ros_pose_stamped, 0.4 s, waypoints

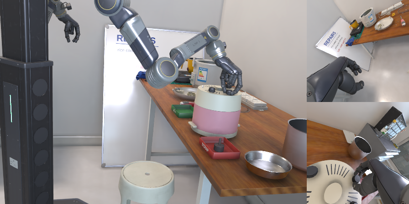R 407 -570 207, 0 0 -100, -5 -100 0, 18, tips 14 31 124, 24 64 125, 6 64 125, -10 42 56, -22 42 51. L 386 310 313, 0 0 -100, -100 9 0, 23, tips 15 -28 124, 24 -66 126, 7 -66 125, -10 -40 66, -22 -39 60. Base. Camera -731 -883 460, 83 48 -28, 52 -85 9
right_pose: {position: {x: 0.4074, y: -0.5701, z: 0.2074}, orientation: {x: 1.000, y: -0.025, z: 0.002, w: 0.001}}
right_gripper: {position: 0.0178}
right_thumb: {thumb_x: 0.0141, thumb_y: 0.0310, thumb_z: 0.1236}
right_index: {index_x: 0.0240, index_y: 0.0641, index_z: 0.1254}
right_middle: {middle_x: 0.0056, middle_y: 0.0635, middle_z: 0.1248}
right_ring: {ring_x: -0.0100, ring_y: 0.0421, ring_z: 0.0559}
right_little: {little_x: -0.0218, little_y: 0.0417, little_z: 0.0507}
left_pose: {position: {x: 0.3864, y: 0.3099, z: 0.3133}, orientation: {x: 0.675, y: -0.738, z: 0.000, w: 0.001}}
left_gripper: {position: 0.0234}
left_thumb: {thumb_x: 0.0154, thumb_y: -0.0278, thumb_z: 0.1242}
left_index: {index_x: 0.0241, index_y: -0.0663, index_z: 0.1259}
left_middle: {middle_x: 0.0065, middle_y: -0.0660, middle_z: 0.1247}
left_ring: {ring_x: -0.0102, ring_y: -0.0400, ring_z: 0.0661}
left_little: {little_x: -0.0216, little_y: -0.0386, little_z: 0.0598}
base: {forward: 0.0000, left: 0.0000, turn_left: 0.000}

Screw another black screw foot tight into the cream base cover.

right_pose: {position: {x: 0.4082, y: -0.5697, z: 0.2075}, orientation: {x: 0.995, y: -0.099, z: 0.001, w: 0.001}}
right_gripper: {position: 0.0031}
right_thumb: {thumb_x: 0.0180, thumb_y: 0.0470, thumb_z: 0.1186}
right_index: {index_x: 0.0222, index_y: 0.0544, index_z: 0.1225}
right_middle: {middle_x: 0.0054, middle_y: 0.0568, middle_z: 0.1228}
right_ring: {ring_x: -0.0100, ring_y: 0.0431, ring_z: 0.0559}
right_little: {little_x: -0.0214, little_y: 0.0417, little_z: 0.0506}
left_pose: {position: {x: 0.3858, y: 0.3100, z: 0.3135}, orientation: {x: 0.675, y: -0.738, z: 0.000, w: 0.001}}
left_gripper: {position: 0.0235}
left_thumb: {thumb_x: 0.0152, thumb_y: -0.0276, thumb_z: 0.1242}
left_index: {index_x: 0.0241, index_y: -0.0662, index_z: 0.1259}
left_middle: {middle_x: 0.0066, middle_y: -0.0661, middle_z: 0.1247}
left_ring: {ring_x: -0.0102, ring_y: -0.0399, ring_z: 0.0660}
left_little: {little_x: -0.0214, little_y: -0.0386, little_z: 0.0599}
base: {forward: 0.0001, left: 0.0000, turn_left: 0.000}
